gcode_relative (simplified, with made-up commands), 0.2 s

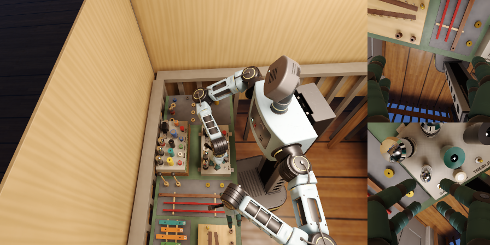R 313 33 962, 0 1 -100, -79 -62 -1, 30, tips 19 -24 130, 19 23 130, -19 19 130, -19 -19 130. L 340 301 1119, 0 0 -100, 0 -100 0, 112, tips 19 66 131, 19 -66 131, -19 -66 131, -19 66 131. Base. Camera 447 482 2176, 0 -53 -85, -97 19 -12

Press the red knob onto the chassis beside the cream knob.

T1 G91 G1 X0.1 Y-42.2 Z11.9 A0.2 B0.0 C1.0 S34.3
T1 M100 (thumb) 0.0 -1.4 0.2
T1 M100 (index) 0.0 1.2 0.2
T1 M100 (middle) 0.0 1.4 -0.2
T1 M100 (ring) 0.0 -1.2 0.0
